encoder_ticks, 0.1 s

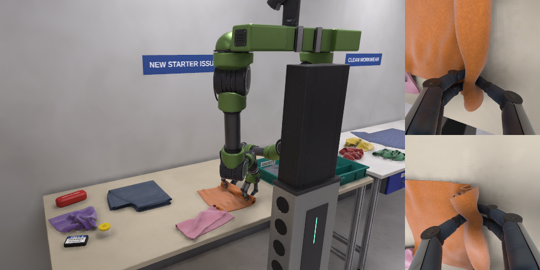R joints -3 9 68 52 -80 82, 506 -90 29, 0 18 -98, 0 -98 -18, 12, tips 0 -14 144, 12 15 146, -12 15 146. L joints -51 4 80 18 -64 135, 335 -101 30, 0 24 -97, 0 -97 -24, 8, tips 0 12 144, 12 -14 145, -12 -13 145. Torso joints 788. Base. Camera -797 876 815, 82 -50 -28, -51 -86 0
2015,2155,2826,2635,1139,2982,12,0,-14,144,12,15,146,-12,15,146,1473,2088,2963,2252,1316,3587,8,0,12,144,12,-14,145,-12,-13,145,788,0,0,2048

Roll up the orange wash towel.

1990,2147,2873,2580,1134,3040,0,0,-7,141,12,8,144,-12,8,144,1513,2036,3035,2338,1344,3519,0,0,6,141,12,-8,143,-12,-7,143,788,0,0,2048
